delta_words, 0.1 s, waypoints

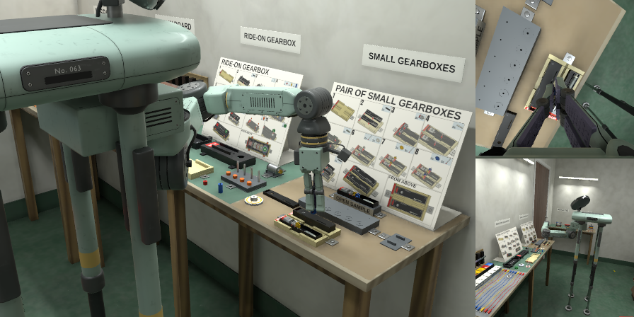R 187 553 1078, 6 99 -13, -40 -9 -91, 1. Base. Camera 628, 0 37 93, 100 1 0

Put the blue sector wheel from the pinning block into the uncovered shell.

R left 26 down 5 near 16 tipaway 4 cw 17 tipleft 2 close 1 B500501500
